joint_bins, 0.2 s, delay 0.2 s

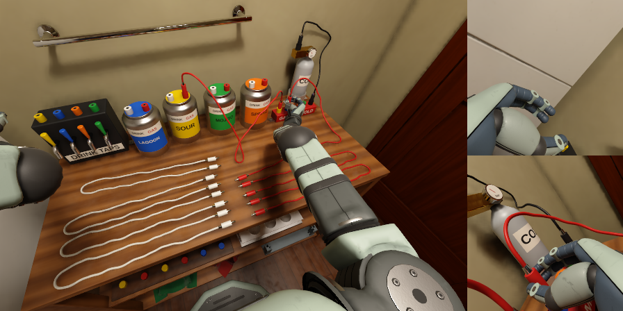R joints 89 10 -22 48 30 33 131, 722 -512 88, 100 -1 -5, -1 -100 2, 10, tips 14 29 104, 21 52 105, 6 52 105, -8 37 47. L joints 162 4 18 129 66 33 132, 542 298 353, 100 -6 -8, -5 -100 6, 27, tips 13 -20 104, 20 -59 105, 5 -59 105, -8 -34 56. Torso joints 594. Base. Head -20 50. Camera 125 -27 583, 60 -22 -77, -35 -94 0

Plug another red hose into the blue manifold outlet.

130 127 129 134 130 131 130 0 128 128 128 128 128 128 128 128 128 128 128 128 128 128 128 128 128 128 128 84 128 128 128 128 128 128 128 128 128 128 128 128 128 128 128 128 128 128
